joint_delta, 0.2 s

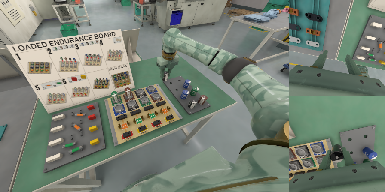R joints 77 46 -65 77 114 -119 66, 565 -343 88, 1 -1 -100, 2 -100 1, 34. L joints 110 80 -99 108 131 -114 66, 415 435 164, 0 0 -100, 1 -100 0, 58. Torso joints 322. Base. Head -23 50. Camera 144 -30 494, 60 -25 -76, -39 -92 0

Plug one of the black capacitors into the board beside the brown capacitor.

R513454473528510498581490 L500500500500500500499500 B500500500 E500500
